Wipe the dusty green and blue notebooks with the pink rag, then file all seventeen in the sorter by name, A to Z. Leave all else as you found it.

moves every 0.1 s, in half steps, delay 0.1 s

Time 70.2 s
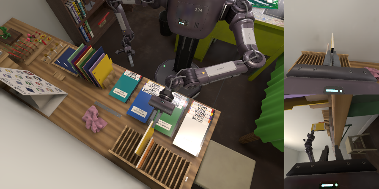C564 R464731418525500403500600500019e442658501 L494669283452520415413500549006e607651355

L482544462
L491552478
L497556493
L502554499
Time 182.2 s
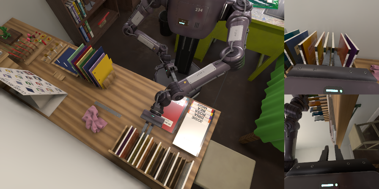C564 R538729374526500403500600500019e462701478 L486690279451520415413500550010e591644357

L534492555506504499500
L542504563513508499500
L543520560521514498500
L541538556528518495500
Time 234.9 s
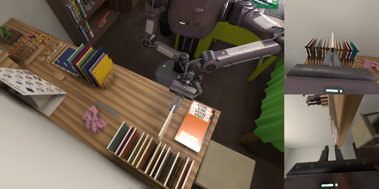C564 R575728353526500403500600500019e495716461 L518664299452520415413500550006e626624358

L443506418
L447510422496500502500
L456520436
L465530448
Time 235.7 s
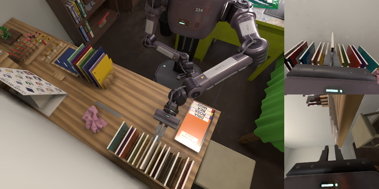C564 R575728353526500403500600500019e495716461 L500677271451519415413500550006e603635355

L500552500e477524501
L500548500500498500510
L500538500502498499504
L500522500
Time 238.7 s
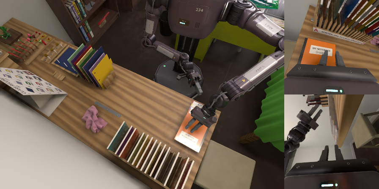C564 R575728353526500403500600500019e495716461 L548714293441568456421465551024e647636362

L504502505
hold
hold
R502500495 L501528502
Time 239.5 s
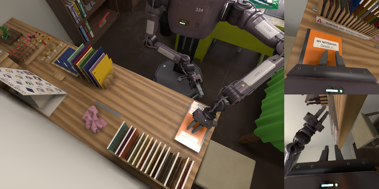C564 R576728348526500403500600500019e497716458 L550724294441569458421464550024e646640361

R505498481 L515506530
R502498490 L527506549e539510520
L536506565
L542506573
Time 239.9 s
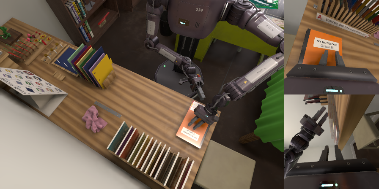C564 R578728344526500403500600500019e500716455 L555724303441568457421464551024e655642366

L540506574
L538506573
R498500501499500498480 L536506569504500498500
R499500498 L531506557
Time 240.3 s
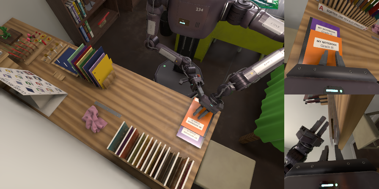C564 R578729344526500403500600500019e500716455 L563724318441569457421464550024e666643375

R500498496 L522506541
R501498497 L510506524
hold
R497496499500500500500 L501506508
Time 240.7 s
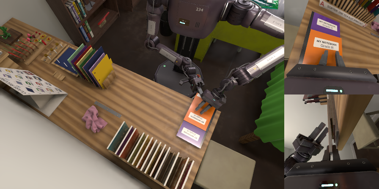C564 R578729343526500403500600500007e501716454 L566724322441569457421465550024e670644379

hold
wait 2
R497478499 L502468506504502500500
R496458500 L504432500510506502500
R482442508493498499500 L498410486514512507500
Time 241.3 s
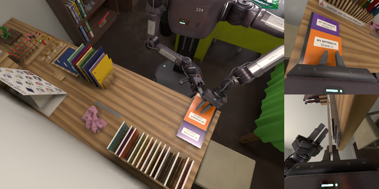C564 R578725343526501403500600501006e499715454 L567718322440569460423462551024e672643381

R461434516488494497500 L491414478522518510500
R434440524481492497500e418484511 L472420481521520513500
R415450530476490495500 L457422490516520513500
R407456533473490494500 L452418499513520510500
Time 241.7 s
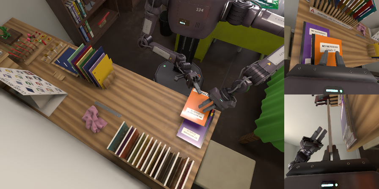C564 R565713348531488406503599489006e483712458 L561700318429568480434448555024e669639378

R406456535473490494500 L454414504513518510500
R406456535474488496500 L455414512513518510500
R406456535474488496500 L451414519513520510500
R406456535473490494500 L444418526512520508500
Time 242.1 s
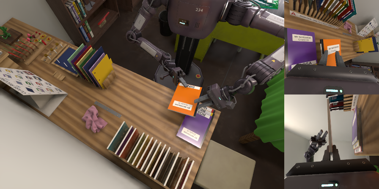C564 R544703355539470413508595471006e465703466 L551681320423564497447438558024e663634373

R406456535473490494500 L439424530514520507500
R407458537475488493500e452456529 L435428536514520507500e451470471
R408460535476490495500 L434434539514520507500
R426466529479492496500 L447446533511518506500
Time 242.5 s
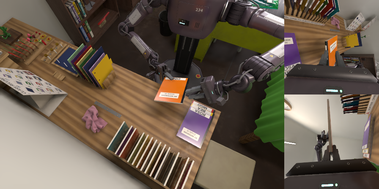C564 R524694363544453423515588455006e454693474 L537665327421559516459429558024e653628367

R450476521486494497500 L466462523510514504500
R476486510493498499500 L485480511506508504500
R493494503 L497492503
R501498502497500499500
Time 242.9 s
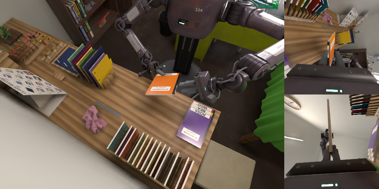C564 R516691366545448428517585450006e452691477 L532660330421556524465426557024e649627365

L502498504500500500500
hold
hold
hold
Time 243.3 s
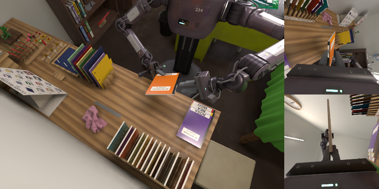C564 R517691366545447428518584449006e452691476 L532660330421556524465426557024e649627365

L501500502
hold
L503500501
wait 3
L496506502504502505500
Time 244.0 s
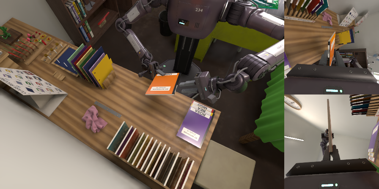C564 R517691366545447428518584449006e452691476 L532661330421556524465426557024e649627365

L491514499507506512500
L486522497510510519500
L480528498514510522500
L472528505512506517500
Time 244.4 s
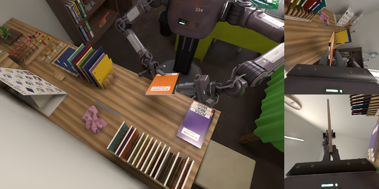C564 R517691366545447428518584449006e452691476 L530665329417546532476419553024e647634362

L464522513506504508476
L466514517
L475508513
L489504509
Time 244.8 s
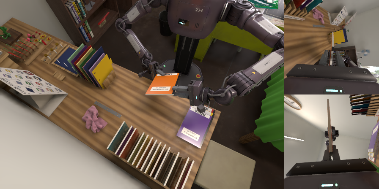C564 R517691366545447428518584449006e452691476 L523669331415539536482415550019e643637360

hold
L501500502
hold
hold
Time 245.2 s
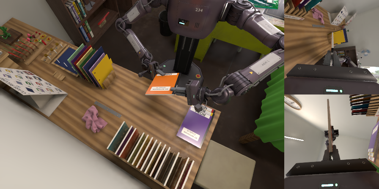C564 R516691366545447428518585450006e452691477 L522670331415539536482415550006e643637360

hold
R501496502500500500513
hold
hold
hold
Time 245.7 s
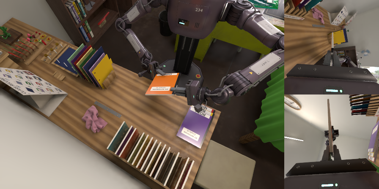C564 R516691366545448428518585450020e452691477 L522670332415540536482416550006e643637360

R501500502
hold
R505506513 L506492493498498501500
R511514530 L515484479494494501500
R522524543 L518484471487490499500
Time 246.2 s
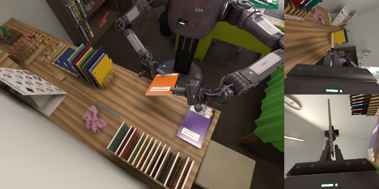C564 R517691366545448428518585450019e452691477 L522669331415540535481416551006e643637360

R537536547504502500500 L515490470479484496500
R552542530510504502500 L514496472474480496500
R563542499515508504500 L513498475474478496500
R570542477519510505500 L512498473474476496500
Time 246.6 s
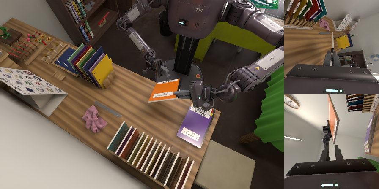C564 R524699374544451425517587453019e454693480 L526668324413546519473425560006e647634362

R572542469521510504500 L512498473474478496500
R574542471521508504500e541536468 L514498472472478497500e516488513
R573542471522510506500e544536466 L512496473472478495500e515490511
R570542470522510506500 L513494475472478497500e510494509
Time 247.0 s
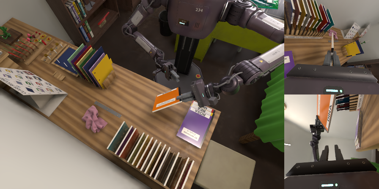C564 R541708368540464416511593465019e463702475 L528668317414550493459440569006e652633365

R571542472521510504500 L513494475474478496500e509496507
R571540472521510504500 L514494472474478496500e506500504
R571542472522510506500 L513496475472478497500
R571542472522508506500 L513496475472478495500
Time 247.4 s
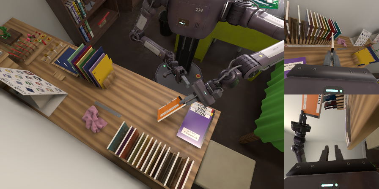C564 R556718361534480408505598480019e476710469 L531667310419549468445456571006e655632367

R571542472521508504500 L513494475473478494500
R562536476519508503500 L513490475472478497500
R547526482514508503500 L516492476472478497500
R527516491510504502500 L516494476474478496500
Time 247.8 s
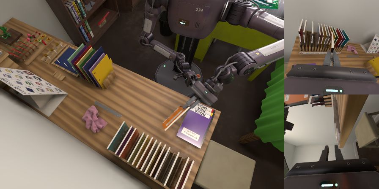C564 R573728354528496404501600496019e495717463 L535666303430541442430476567006e656632368

R510506498 L514492477472478497500
L512490477472478495500
L514490477472478495500
L514492481476480495500
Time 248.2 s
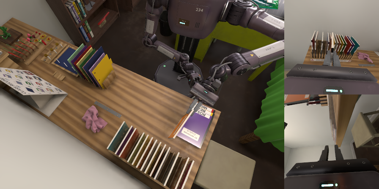C564 R576730353527500404500600500019e497717462 L538665298441531425420490559006e654633367

L512494486481484497500
L506494493488492498500
hold
L499496503498500501500
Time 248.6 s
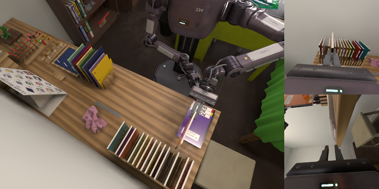C564 R575730353527500404500600500019e497717462 L541664294451522415413500550006e652634365

L500496504
hold
L492498492
L480498474498500501500e472490486
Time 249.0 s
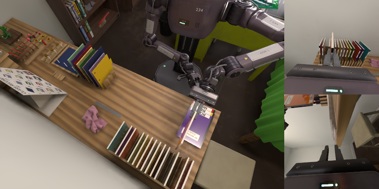C564 R576730353527500404500600500019e497717462 L541664294451521415413500550006e652634365

L464500450
L451502430
L444504420498500501500
L444508420
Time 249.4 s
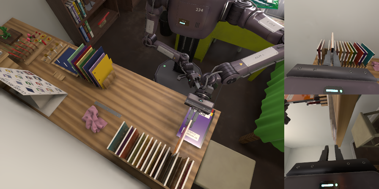C564 R575730353527500404500600500019e497717462 L532665281451521415413500550006e639633359

L452514427
L462524440498500501500
L469534452
L474542459498500501500
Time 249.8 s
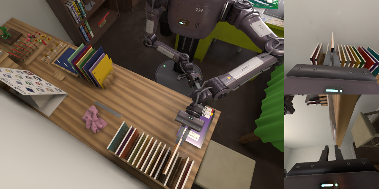C564 R575730353527500404500600500019e497717462 L522670265451520415413500550006e624637355

L481548471e449526491
L491556489
L497556499
L500552500
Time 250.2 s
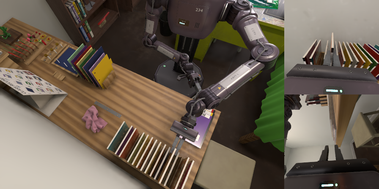C564 R575730353527500404500600500019e497717462 L519681260451520415413500550006e617643354

L500542500500500500510
L499530503502500499504
L499514503
hold
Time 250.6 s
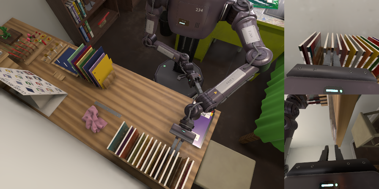C564 R576730353527500404500600500019e497717462 L519689259451520415413500550006e616646354

hold
hold
hold
hold
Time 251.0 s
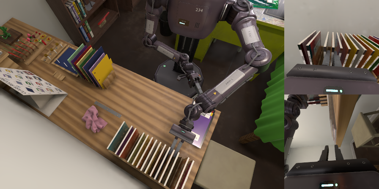C564 R575730353527500404500600500019e497717462 L519690259451521415413500550010e615646354

hold
hold
hold
hold
